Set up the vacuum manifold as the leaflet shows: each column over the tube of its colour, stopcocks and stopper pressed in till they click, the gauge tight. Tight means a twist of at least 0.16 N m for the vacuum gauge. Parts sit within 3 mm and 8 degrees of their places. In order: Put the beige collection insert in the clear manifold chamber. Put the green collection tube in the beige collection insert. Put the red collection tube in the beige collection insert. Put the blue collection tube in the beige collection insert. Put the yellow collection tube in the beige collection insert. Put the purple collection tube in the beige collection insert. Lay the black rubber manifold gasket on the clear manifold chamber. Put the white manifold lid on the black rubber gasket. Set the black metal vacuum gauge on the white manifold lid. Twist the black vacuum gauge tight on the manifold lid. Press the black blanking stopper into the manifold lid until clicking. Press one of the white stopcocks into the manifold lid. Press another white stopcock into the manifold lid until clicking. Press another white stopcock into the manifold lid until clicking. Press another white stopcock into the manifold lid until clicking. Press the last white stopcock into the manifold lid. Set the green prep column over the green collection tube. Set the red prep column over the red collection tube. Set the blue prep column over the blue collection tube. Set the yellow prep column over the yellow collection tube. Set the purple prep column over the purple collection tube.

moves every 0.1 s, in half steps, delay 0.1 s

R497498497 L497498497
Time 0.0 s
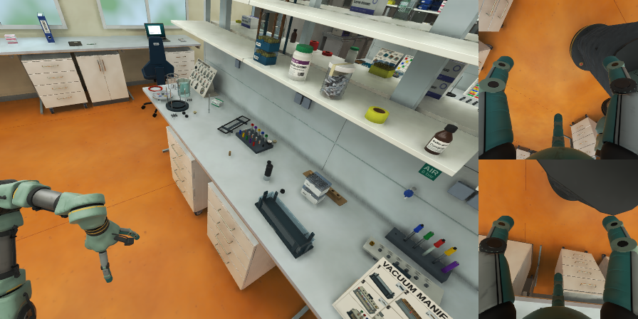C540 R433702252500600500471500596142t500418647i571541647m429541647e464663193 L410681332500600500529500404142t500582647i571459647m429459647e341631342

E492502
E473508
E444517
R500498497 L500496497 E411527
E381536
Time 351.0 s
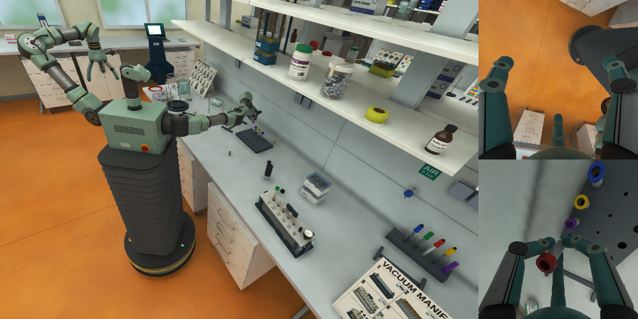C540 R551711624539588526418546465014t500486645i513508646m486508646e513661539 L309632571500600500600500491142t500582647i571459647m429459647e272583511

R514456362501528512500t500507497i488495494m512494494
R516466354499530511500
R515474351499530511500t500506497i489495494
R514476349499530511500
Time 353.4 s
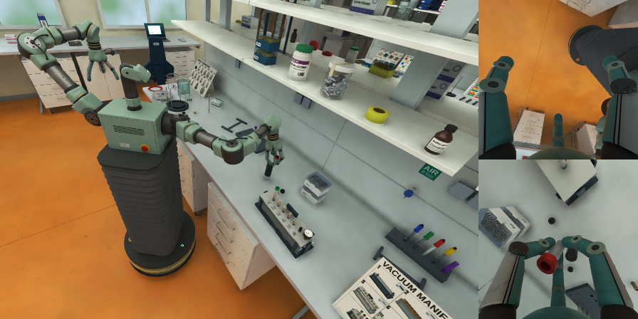C540 R569688466525595484431530566014t500486645i513507646m487508646e503643428 L309632571500600500600500491142t500582647i571459647m429459647e272582512

R514480353495532496500e462488464
R513482359495530496500e468488471
R511486368495528496500e474492476
R510492380495526497500e480500481
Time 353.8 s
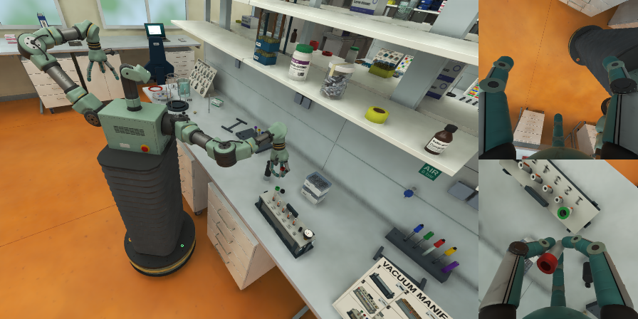C540 R571686440523594477444533577014t500486645i513507646m487508646e496641422 L309632571500600500600500491142t500582647i571459647m429459647e273583512

R509498395495522496500
R507512427497516496500t500505498i488496494m512495494
R502532459
R499554484498504499500
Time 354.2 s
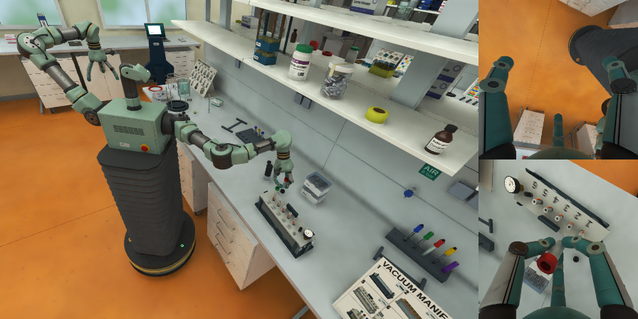C540 R573688426522594473454534582014t500486645i513508646m487508646e494643420 L309632571500600500600500491142t500582647i571459647m429459647e272582512

R498570495
R498568499
R498554499e499522497
R498528499
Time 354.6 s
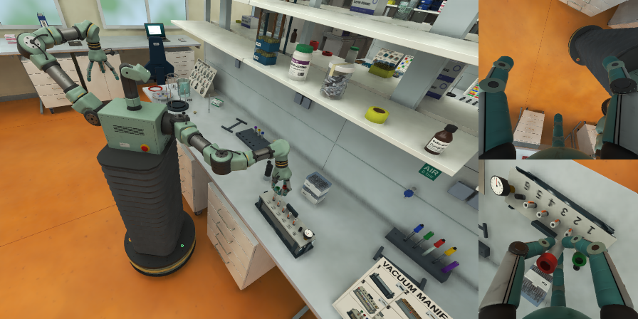C540 R573700425522593472454535582014t500486645i513508646m487508646e494650419 L309631571500600500600500491142t500582647i571459647m429459647e272582512

hold
R497498501
hold
hold
hold
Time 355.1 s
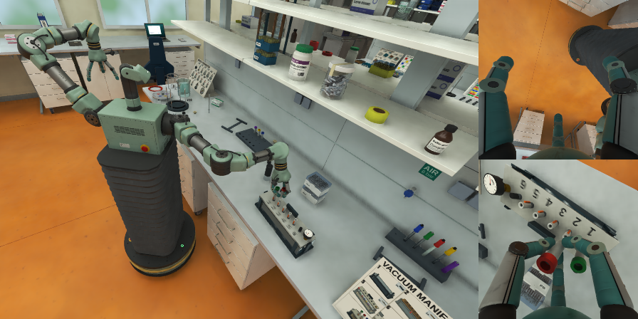C540 R573702425522593472454535582014t500486645i513508646m487508646e494650419 L309631571500600500600500491142t500582647i571459647m429459647e272583512

hold
R497498501
hold
R497498501
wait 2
R499506497504500493500
R498514495505500489500
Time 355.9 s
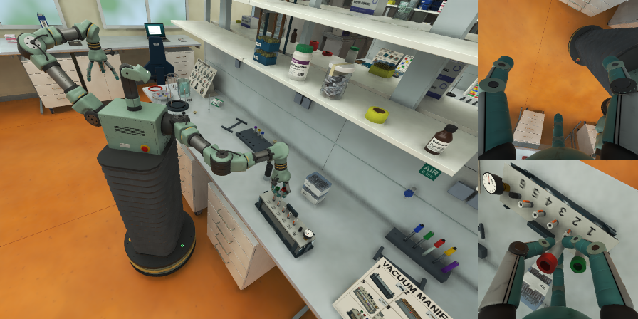C540 R573702426523593472454535582014t500486645i513508646m487508646e494651419 L309632571500600500600500491142t500582647i571459647m429459647e272583512

R498520495505500489500
R497520496
R498522499
R497524501
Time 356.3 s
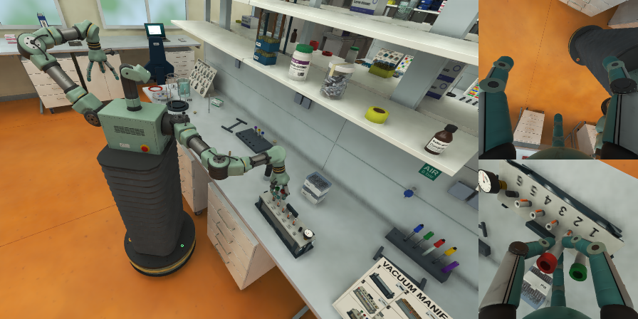C540 R573706425527593474456535583014t500486645i513508646m487508646e491655417 L309631571500600500600500491142t500582647i571459647m429459647e272583512

R497524501e496506498
R498518499e496498498
Re498494499
R498502499t500502499i491498496m509496495
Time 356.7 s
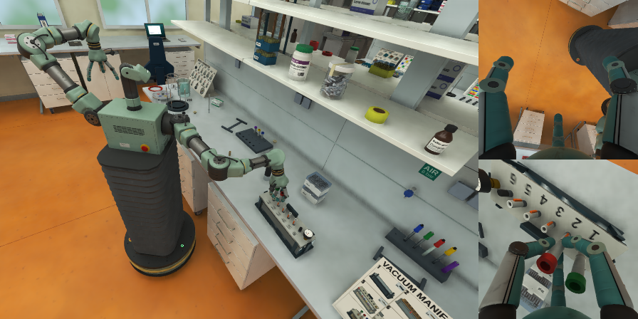C540 R573710425527593474456535582014t500486645i513508646m487508646e491656417 L309631571500600500600500491142t500582647i571459647m429459647e272582512

hold
hold
hold
Rt500501499i496499498m505498498
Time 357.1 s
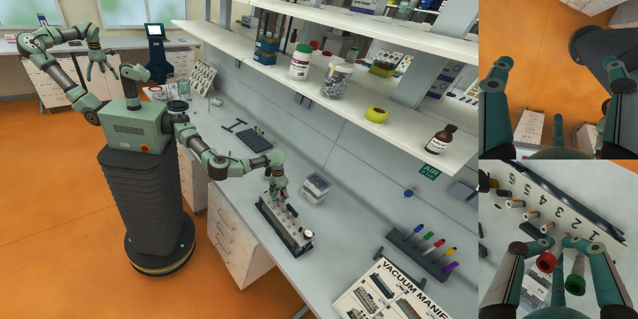C540 R573710425527593474456535583014t500485646i513508646m487508645e491656417 L309632571500600500600500491142t500582647i571459647m429459647e272582512

Rt500501500i499500500m500500501
Rt500499500i501501500m499501500
Rt500497500i502501500m498501500
Rt500496500i503502500m497502499
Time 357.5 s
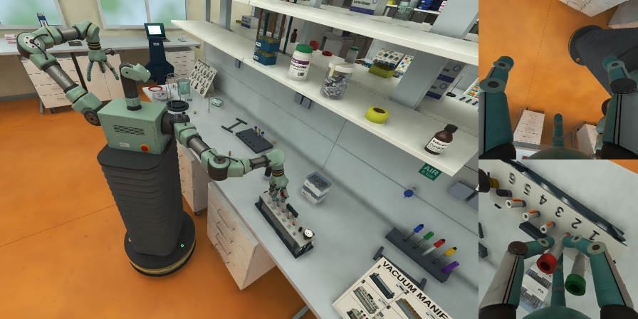C540 R573710425527593474456535583018t500484646i515508646m485509646e491656417 L309632571500600500600500491142t500582647i571459647m429459647e272582512

Rt500494500i505503500m495503500
hold
Rt500496501
hold
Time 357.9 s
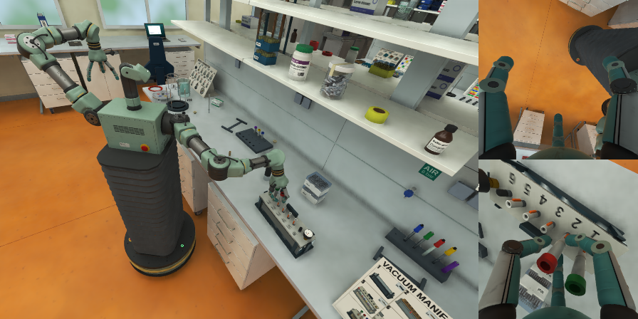C540 R573710425527593474456535583030t500477646i520511646m480511646e491656417 L309631571500600500600500491142t500582647i571459647m429459647e272582512

Ri501501501
R498488499
R498474499
R498450499
R497426501
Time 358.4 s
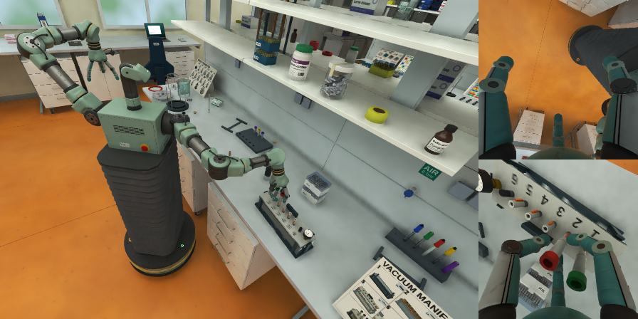C540 R574707425527593474456535583031t500476647i521512647m480511646e491653417 L309631571500600500600500491142t500582647i571459647m429459647e272582512

R496412500
R497410501
R497426510500498500500
R498450528501492503500
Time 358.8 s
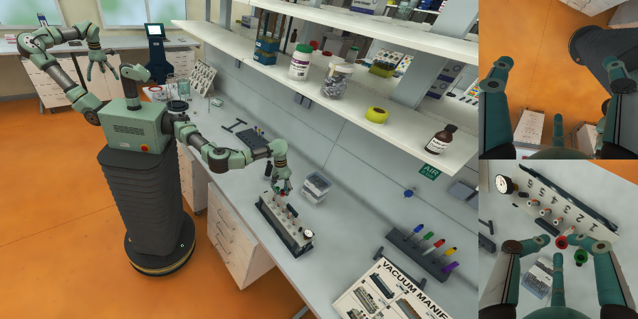C540 R573692425527593475456535582031t500476647i521512647m480511646e491643418 L309632571500600500600500491142t500582647i571459647m429459647e272582512

R496478558500484504500
R496496589501474507500e522498519
R497508616501468507500
R496516632501464507500
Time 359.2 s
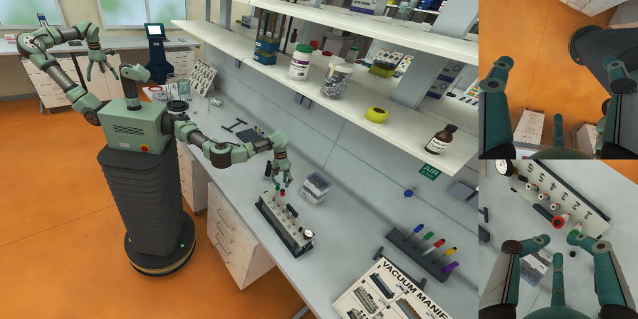C540 R573690439527594478444533576031t500476647i521512647m480511646e495641421 L309632571500600500600500491142t500582647i571459647m429459647e272583512

R495520642501462507500
R494522649501458507500e551512547
R493524650501458507500
R494526653501456507500
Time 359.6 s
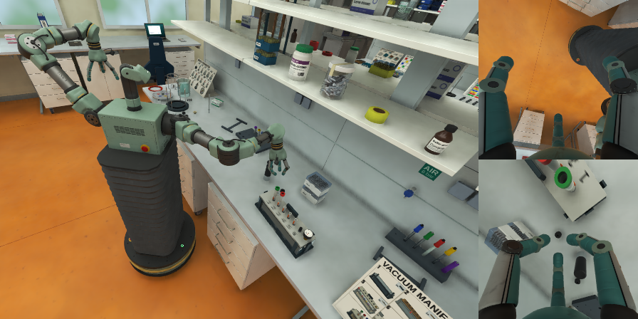C540 R573695465527595485426531560031t500476647i521512647m480511646e503643429 L309631571500600500600500491142t500582647i571459647m429459647e273583512

R492526652501456507500t500499500m499501501
R494526653500456504500e557518575
R492526652501456503500e556522581
R494526653501456503500e554524586
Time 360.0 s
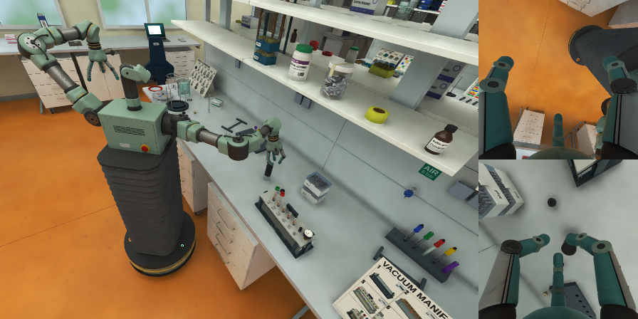C540 R572700493527596492412528538032t500476647i521512647m479512647e513645442 L309632571500600500600500491142t500582647i571459647m429459647e272583512

R493526650501456503500e549518591
R493524650501456503500e547522599
R493526650502456501500
R494524653503456499500
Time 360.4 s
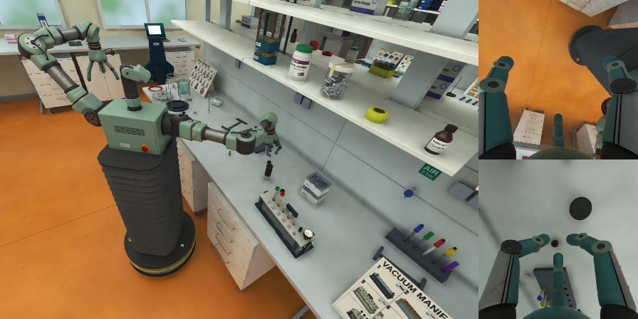C540 R571705520526596499404526513032t500476647i521512647m479512647e522649459 L309632571500600500600500491142t500582647i571459647m429459647e272583512

R494526653503456499500i501500500
R494526653501458498500
R492526652502458496500
R492524652502456496500
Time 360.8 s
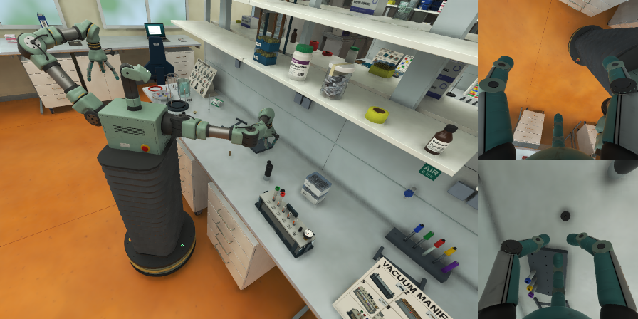C540 R571710548526596507404527487033t500476647i521512647m479512647e527652479 L309632571500600500600500491142t500582647i571459647m429459647e272583512

R492524652503456495500
R492524652501456494500
R493526650502456492500
R495524651502456492500
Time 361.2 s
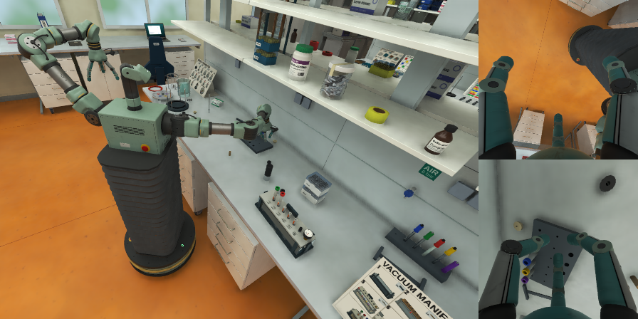C540 R570715576526596514412529462033t500476647i521512647m479512647e527657502 L309632571500600500600500491142t500582647i571459647m429459647e272583512

R494524644502460492500e465520641
R493520632502464492500
R495514606502470492500
R497508579503478495500
